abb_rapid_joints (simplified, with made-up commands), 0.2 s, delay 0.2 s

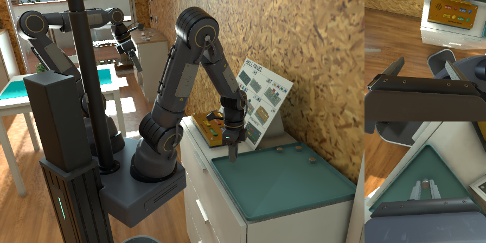R joints 8 9 -15 132 -29 35 -105, 291 -319 869, 0 0 -100, 96 28 0, 22. L joints 1 -15 13 111 -11 72 -19, 336 212 1123, 27 -15 -95, -50 -86 0, 110. Torso joints 486. Base. Camera -556 -875 1493, 66 62 -43, 66 -75 -7
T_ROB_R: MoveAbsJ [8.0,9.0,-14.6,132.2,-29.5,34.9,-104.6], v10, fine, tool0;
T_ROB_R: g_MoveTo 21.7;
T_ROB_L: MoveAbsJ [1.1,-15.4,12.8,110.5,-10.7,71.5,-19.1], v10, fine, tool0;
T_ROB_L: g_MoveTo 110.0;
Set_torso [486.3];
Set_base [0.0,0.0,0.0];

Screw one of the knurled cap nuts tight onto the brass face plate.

T_ROB_R: MoveAbsJ [3.5,12.1,-4.7,121.4,-26.7,46.8,-130.1], v300, fine, tool0;
T_ROB_R: g_MoveTo 0.0;
